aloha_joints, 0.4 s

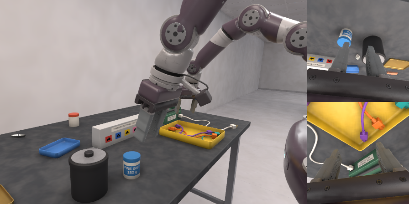R joints 5 37 14 82 -18 32 46, 578 -270 107, 25 -19 -95, 60 80 0, 74. L joints 8 2 19 124 10 17 -16, 413 226 167, 33 0 -94, -1 100 -1, 36. Torso joints 720. Base. Camera 148 557 321, 59 -78 -19, -79 -61 3
[0.134, 0.035, 0.325, 2.159, 0.171, 0.290, -0.283, 0.39, 0.086, 0.650, 0.244, 1.438, -0.314, 0.557, 0.803, 0.78, 0.720, 0.000, 0.000, 0.000]

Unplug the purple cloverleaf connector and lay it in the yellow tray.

[0.134, 0.035, 0.325, 2.159, 0.171, 0.290, -0.283, 0.39, 0.147, 0.510, 0.260, 1.607, -0.153, 0.492, 0.343, 1.00, 0.720, 0.000, 0.000, 0.000]
